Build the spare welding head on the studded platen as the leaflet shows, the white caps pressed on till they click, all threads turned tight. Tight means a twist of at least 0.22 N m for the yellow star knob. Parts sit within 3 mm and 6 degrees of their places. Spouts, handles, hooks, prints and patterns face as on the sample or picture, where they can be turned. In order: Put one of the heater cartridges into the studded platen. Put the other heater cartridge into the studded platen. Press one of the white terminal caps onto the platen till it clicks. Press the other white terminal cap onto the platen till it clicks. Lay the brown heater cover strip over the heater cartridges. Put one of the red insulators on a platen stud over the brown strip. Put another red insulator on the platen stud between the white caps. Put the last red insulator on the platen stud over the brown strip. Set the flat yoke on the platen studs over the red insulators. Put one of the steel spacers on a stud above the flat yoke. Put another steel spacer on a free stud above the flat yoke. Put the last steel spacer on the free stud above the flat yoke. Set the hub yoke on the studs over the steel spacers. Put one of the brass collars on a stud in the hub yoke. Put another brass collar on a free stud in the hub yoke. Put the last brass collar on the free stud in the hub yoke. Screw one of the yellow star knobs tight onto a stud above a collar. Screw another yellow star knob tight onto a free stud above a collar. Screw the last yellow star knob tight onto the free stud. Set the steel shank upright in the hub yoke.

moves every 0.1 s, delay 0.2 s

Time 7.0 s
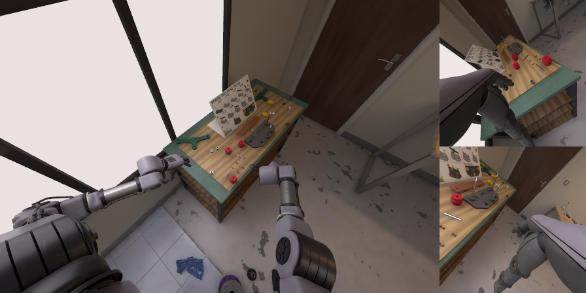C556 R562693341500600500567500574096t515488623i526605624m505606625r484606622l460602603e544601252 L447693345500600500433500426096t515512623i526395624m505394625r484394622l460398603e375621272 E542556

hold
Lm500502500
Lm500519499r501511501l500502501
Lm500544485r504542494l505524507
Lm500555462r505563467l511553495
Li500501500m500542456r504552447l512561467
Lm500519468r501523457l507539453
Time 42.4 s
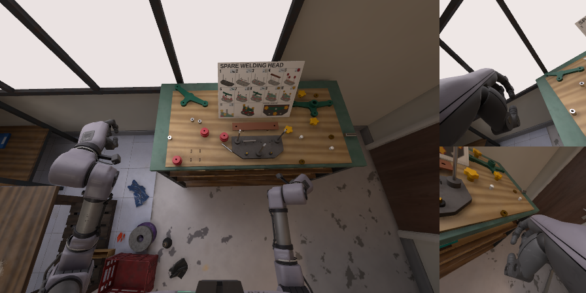C568 R579702284500600500584500554009t516529608i522563609m505544574r489540566l473537560e545652190 L394637310492594533522534409004t515468608i522440609m505456574r489460566l473462559e386640200 E500569

B499559538
B499552534
B500544529
B500538524
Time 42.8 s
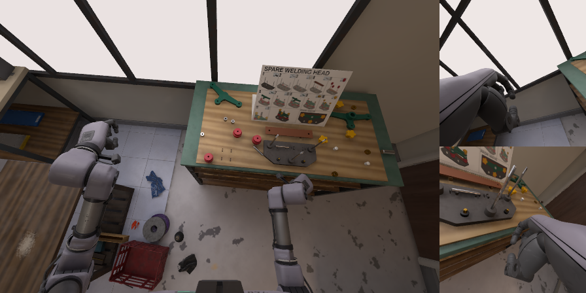C569 R584702281500600500585500553009t516529608i522563609m505544574r489540566l473537560e551652187 L400637309492594533521534408004t515468608i522440609m505456574r489460566l473462559e392640200 E500569

B500530519
B500522514
B500513509
hold
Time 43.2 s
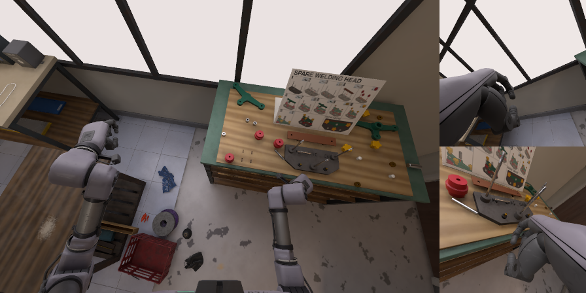C568 R587700283500600500586500551009t516529608i522563609m505544574r489540566l473537560e554650190 L403635315493594533519534408004t515468608i522440609m505456574r489460566l473462559e396638206 E500569

L501500500
hold
hold
hold
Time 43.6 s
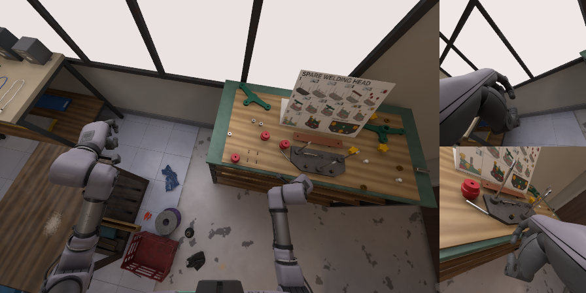C569 R587700278500600500586500551009t516529608i522563609m505544574r489540566l473537560e553650184 L404635311493594533519534408004t515468608i522440609m505456574r489460566l473462559e396638203 E500569

R500499508
R500498519
R499497535
R498496546
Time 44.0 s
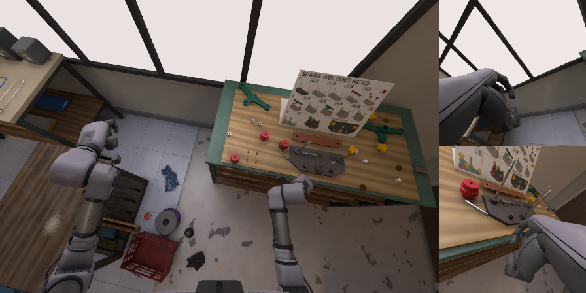C569 R587700280500600500586500551009t516529608i522563609m505544574r489540566l473537560e553650187 L403635311493594533519534408004t515468608i522440609m505456574r489460566l473462559e396638203 E500569

R498496553
R498498555
R498501555
R499505551
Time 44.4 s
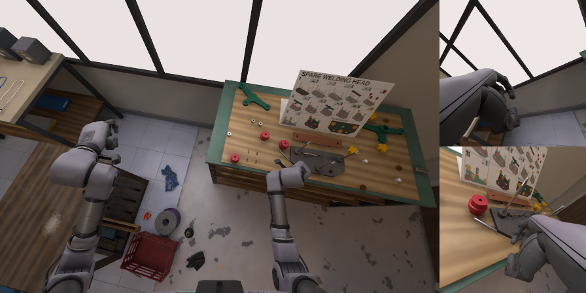C569 R586699298500600500586500551009t516529608i522563609m505544574r489540566l473537560e552652208 L403635311493594533519534408004t515468608i522440609m505456574r489460566l473462559e396638203 E500569

R499511537
R500515522
R499511507
R500505502
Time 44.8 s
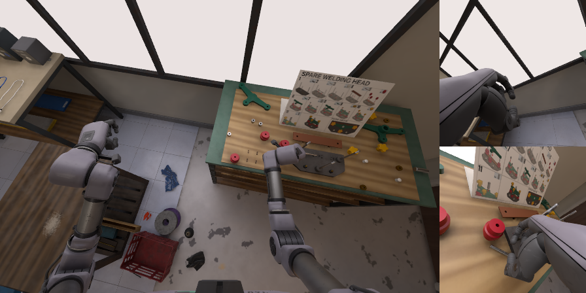C569 R586701317500600500586500551009t516529608i522563609m505544574r489540566l473537560e552650224 L403635311493594534519534408004t515468608i522440609m505456574r489460566l473462559e396638203 E500569

hold
hold
hold
hold
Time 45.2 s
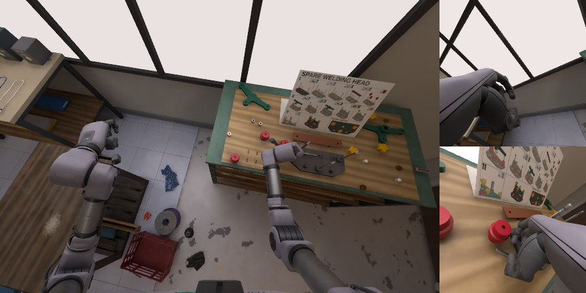C569 R585704318500600500586500551009t516529608i522563609m505544574r489540566l473537560e553649224 L403635311493594533519534408004t515468608i522440609m505456574r489460566l473462559e396638203 E500569

hold
R501500499
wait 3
R499504500
R499508500500501500500
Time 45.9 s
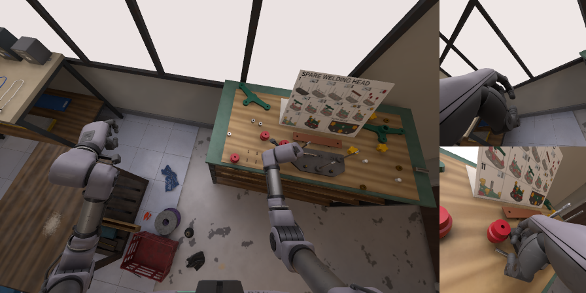C569 R586704318500600500586500551009t516529608i522563609m505544574r489540566l473537560e553650224 L403635311493594533519534408004t515468608i522440609m505456574r489460566l473462559e396638203 E500569

R499514499500502500500
R499516500
R499513500
R500509500t500502500i500499500
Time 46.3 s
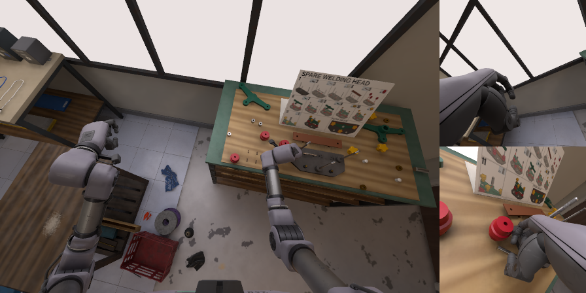C569 R585708318500600500587500549009t516529608i522563609m505544574r489540566l473537560e552649225 L403635311493594533519534408004t515468608i522440609m505456574r489460566l473462559e396638203 E500569

R500504500t500505500i500496500
R500502500
Ri500496500
Rt500502500i500496500
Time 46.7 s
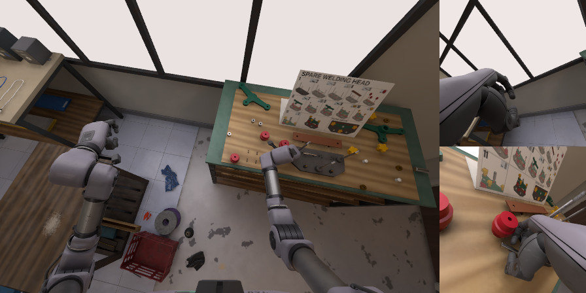C569 R585711318500600500587500549004t516533608i522560609m505544574r489540566l473537560e552649225 L403635311493594533519534408004t515468608i522440609m505456574r489460566l473462559e396638203 E500569

Rt500502500i500496500
Rt500503500i500496500
Rt500503500i500495500
Rt500500499i500499499
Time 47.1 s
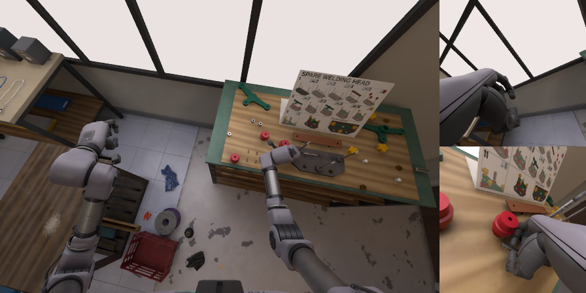C569 R585711318500600500587500549000t516535609i522556610m505544574r489540566l473537560e552649225 L403635311493594533519534408004t515468608i522440609m505456574r489460566l473462559e396638203 E500569

Rt500503498i500497498m500500498r500500498l500500498
Rm500500497r500500497
Rt501504498i500496498m500500497l500500497
Rm500500497r500500497
Rm500500497r500500497l500500498
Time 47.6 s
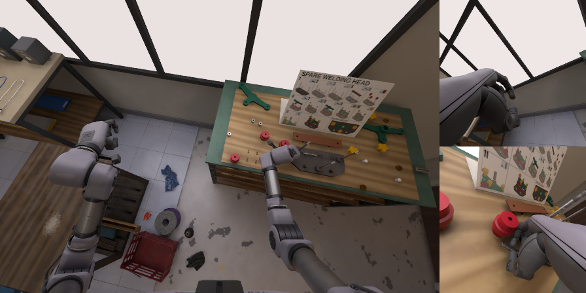C569 R585711318500600500587500549000t516536608i522555609m505544571r489540563l473537557e552649225 L403635311493594533519534408004t515468608i522440609m505456574r489460566l473462559e396638203 E500569

Ri500497499m500500497l500500498
R500499500t500504499m500500497r500500497l500500498
R500494500
R500486500m500500497r500501498l500501498
R500473501499498500500
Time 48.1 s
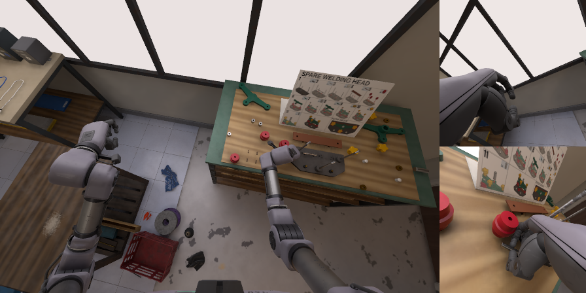C569 R585711318500600500587500549000t516536608i522555609m505544567r489540559l473537555e552649225 L403635311493594533519534408004t515468608i522440609m505456574r489460566l473462559e396638203 E500569

R500464502499496500500
R500461505498491501500i500496498m500501499r500501499l500501499
R500464508497486501500
R500464513496483502500
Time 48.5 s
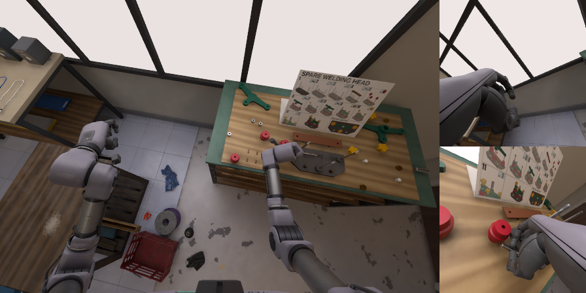C569 R585699318500600500585500552000t515536608i522555610m505544565r488541558l473538553e553649224 L403635311493594533519534408004t515468608i522440609m505456574r489460566l473462559e396638203 E500569

R499467516496482502500
R497468519496482502500
R497470520496482502500
R497472524496483502500
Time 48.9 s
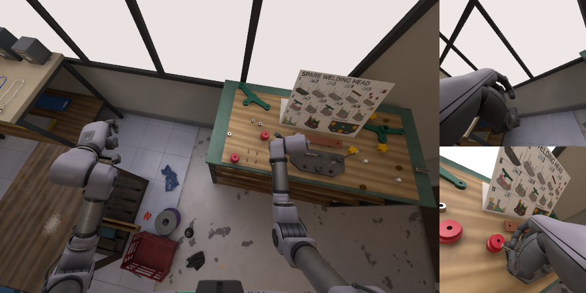C569 R585685323498600494570505571000t515536608i522555610m505545564r488542557l473539552e556648230 L403635311493594533519534408004t515468608i522440609m505456574r489460566l473462559e396638203 E500569

R498479525496484501500
R498493521498489501500
R498505514499494501500
R498508506
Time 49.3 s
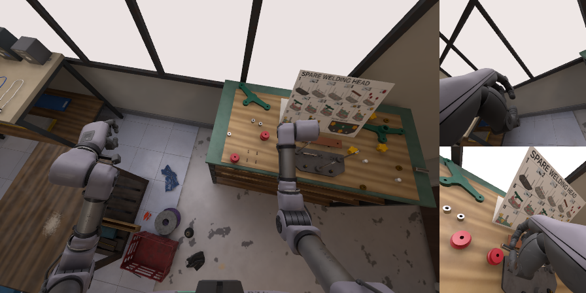C569 R583675333499599488552511585000t515536608i522555610m505545564r488542557l473539552e559644240 L403635311493594533519534408004t515468608i522440609m505456574r489460566l473462559e396638203 E500569

R499503502500499500500
hold
hold
B500499499
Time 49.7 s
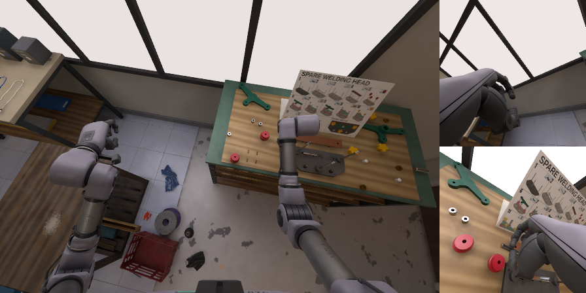C569 R583677335498599487548512587000t515536608i522555610m505545564r488542557l473539552e559643242 L403635311493594533519534408004t515468608i522440609m505456574r489460566l473462559e396638203 E500569

B505492494
B513481484
B521468472
B527457463
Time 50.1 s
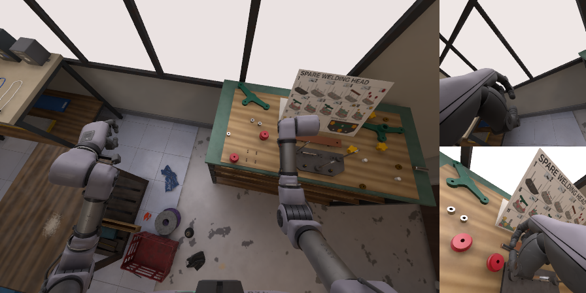C569 R586678335498599487549512586000t515536608i522555610m505545564r488542557l473539552e562643242 L407635313493594533518534408004t515468608i522440609m505456574r489460566l473462559e398638206 E500569

B531450458
B531450458
B528455462
Rt502504499i500495497l500501500 B523464469
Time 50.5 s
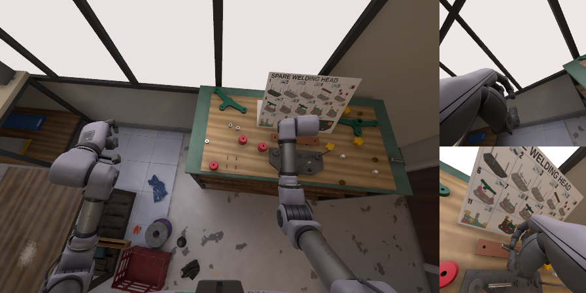C569 R595677339498599488551512585000t515536608i522555610m505545564r488542557l473539552e568644245 L415635319494594534517534407004t515468608i522440609m505456574r489460566l473462559e404638211 E500569

B515477480
R498501499 B506490491
hold
hold
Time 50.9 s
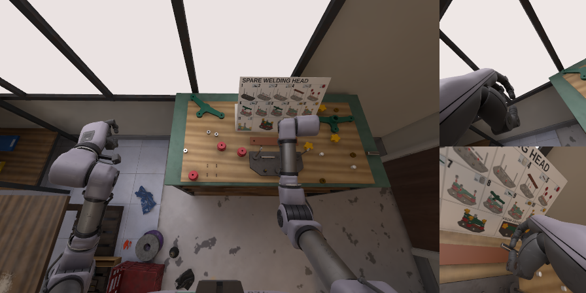C568 R590676338498599488549512587000t516536609i522555610m505545564r488542557l472540552e565642244 L410634314493594533519534408004t515468608i522440609m505456574r489460566l473462559e402637206 E500569

hold
hold
hold
hold
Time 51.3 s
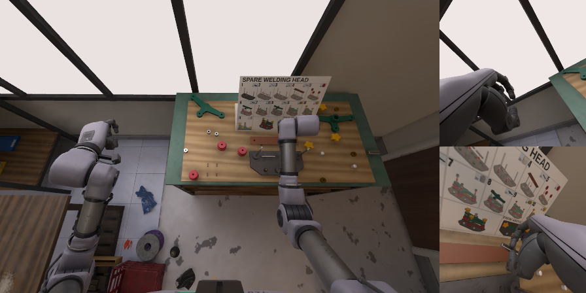C568 R588676338498599487548512587000t516536609i522555610m505545564r488542557l472540552e564642244 L409634313493594533519534408004t515468608i522440609m505456574r489460566l473462559e401637205 E500569

R500503493500499500500
R500508484499497500500
R499517470498493501500
R499525461497488501500
